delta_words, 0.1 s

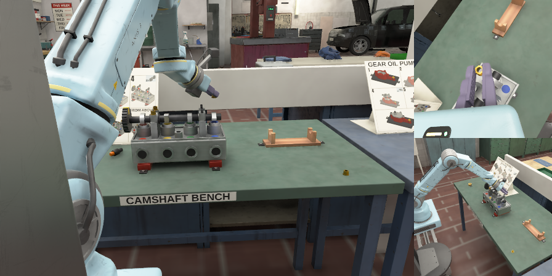R 17 185 912, 59 57 56, 68 1 -73, 12. Base. Camera 395, -1 34 94, 100 2 0

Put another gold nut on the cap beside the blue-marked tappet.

R left 31 away 4 tipaway 1 ccw 4 tipright 1 close 5 B500500500
